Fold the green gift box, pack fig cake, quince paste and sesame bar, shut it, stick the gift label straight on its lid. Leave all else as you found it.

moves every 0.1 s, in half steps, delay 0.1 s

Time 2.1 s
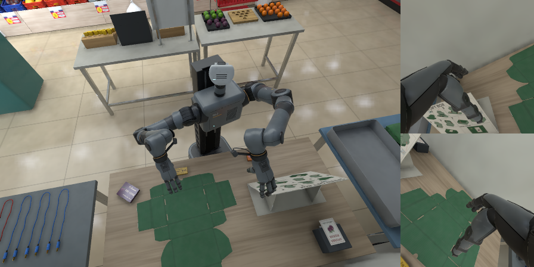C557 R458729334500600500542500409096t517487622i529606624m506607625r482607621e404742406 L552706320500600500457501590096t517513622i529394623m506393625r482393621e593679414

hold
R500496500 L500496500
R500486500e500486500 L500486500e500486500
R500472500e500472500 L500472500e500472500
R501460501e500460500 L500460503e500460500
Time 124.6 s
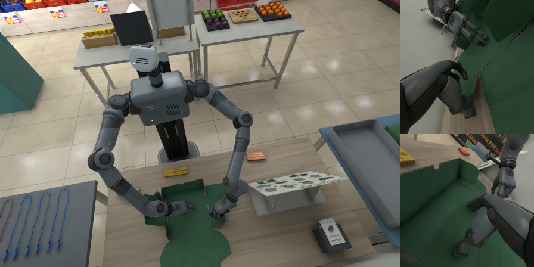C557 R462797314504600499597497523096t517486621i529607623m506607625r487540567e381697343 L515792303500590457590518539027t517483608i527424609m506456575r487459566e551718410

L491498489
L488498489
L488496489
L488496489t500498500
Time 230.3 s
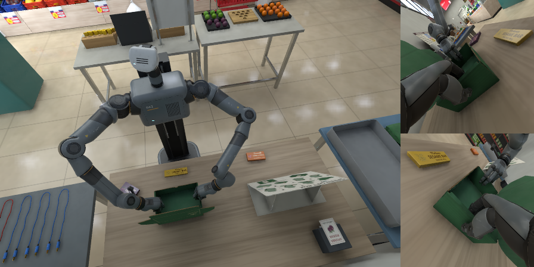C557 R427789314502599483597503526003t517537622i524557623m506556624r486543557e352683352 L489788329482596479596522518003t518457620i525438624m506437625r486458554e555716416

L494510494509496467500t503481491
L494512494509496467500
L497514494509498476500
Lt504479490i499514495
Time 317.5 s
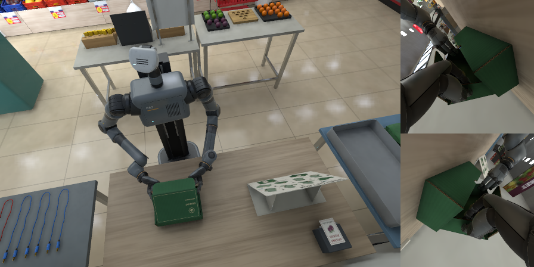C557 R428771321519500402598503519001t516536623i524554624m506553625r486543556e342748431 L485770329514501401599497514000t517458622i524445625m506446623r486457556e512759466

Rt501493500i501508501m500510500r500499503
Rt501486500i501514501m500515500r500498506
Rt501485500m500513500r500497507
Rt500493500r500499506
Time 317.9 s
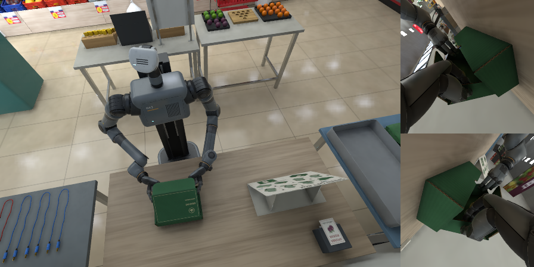C557 R428771321519501402598503519018t517529623i525563625m506563624r487542560e342748431 L485770329514501401599497514000t517458622i524445625m506446623r486457556e512759466

Rt499500500i500503500
Rr500500502
hold
Rr500500501
Rr500500501
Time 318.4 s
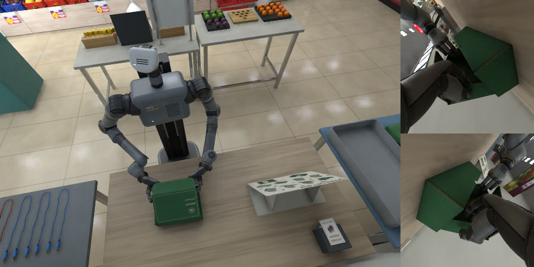C557 R428771321519501402598503519031t516523623i526571625m506570624r487540567e342748431 L485770329514501401599497514000t517458622i524445625m506446623r486457556e512759466

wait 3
R497500506
R493500524
R487498543
R480498561
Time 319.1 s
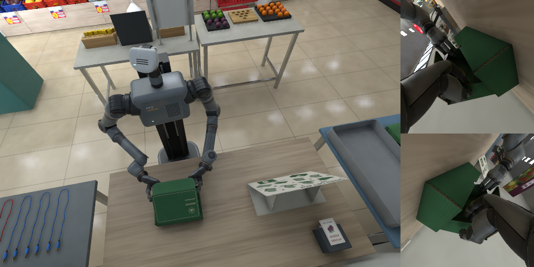C557 R428771323519501402598503519031t516523623i526571625m506570624r487540567e341747433 L485770329514501401599497514000t517458622i524445625m506446623r486457556e512759466

R475494561507502496500
R468488539525504485500 Lt504473486i498521489m500510494
R464484515541506478500
R462484505546508475500
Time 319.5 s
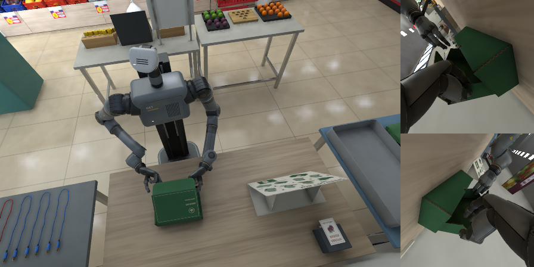C557 R422770335517508402598497517031t516523623i526571625m506570624r487540567e336739444 L485770329514501401599497514000t517458622i524445625m506446623r486457556e512759466

R463482504545508473500
R463478501545508473500e491478521
R465476497543506475500e486478509
R469474495542506476500e466466487
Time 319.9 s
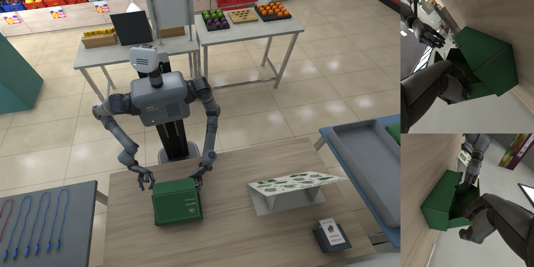C557 R414767336516537409596473506031t516523623i526571625m506570624r487540567e334734449 L485770329514501401599497514000t517458622i524445625m506446623r486457556e512759466

R472474492539506479500e451452467
R474470486541508478500e449444457
R477466484545508473500e451438450
R481464479546508472500e453434445
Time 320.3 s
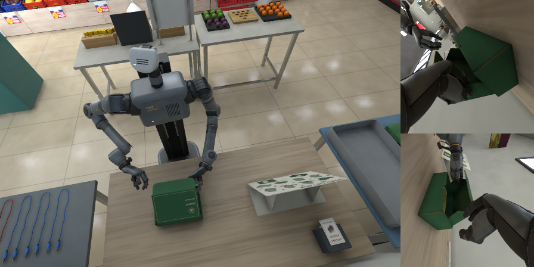C557 R407761335521561423590458491031t516523623i526571625m506570624r487540567e324724443 L485770329514501401599497514000t517458622i524445625m506446623r486457556e512759466

R485464478546508475500e460430440
R488462475546508475500
R489462473545508473500
R491464472545508473500
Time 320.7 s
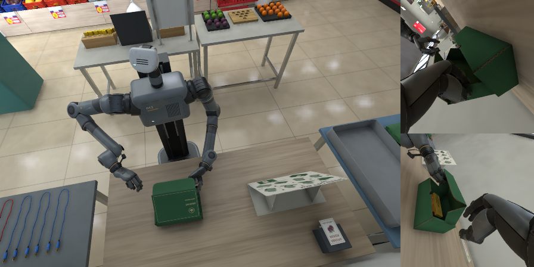C557 R404754331531579446580448470031t516523623i526571625m506570624r487540567e315708430 L485770329514501401599497514000t517458622i524445625m506446623r486457556e512759466

R491468472545508476500 Li498521489m500510496
R497478483529504484500
R503492494
hold
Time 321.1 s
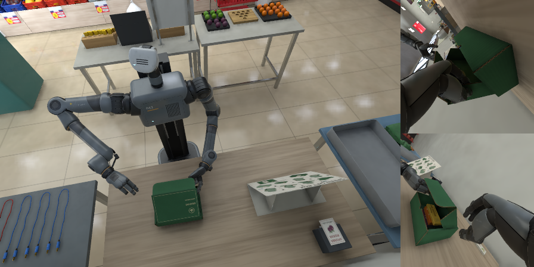C557 R403747327543585469569447450031t516523623i526571625m506570624r487540567e313683415 L485770329514501401599498514000t517458622i524445625m506446623r486457556e512759466

hold
hold
hold
R500502497
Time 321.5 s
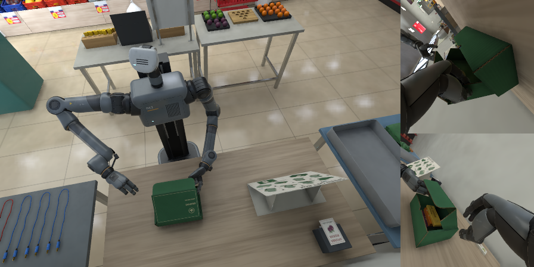C557 R403747327543585469569447450031t516523623i526571625m506570624r487540567e313683415 L485770329514501401599497514000t517458622i524445624m506446623r486457556e512759466

hold
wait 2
Rt500499500i500501500
Rt500493502i501509502m500505501r500499504
Rt500480502i502518502m500517502r501499521
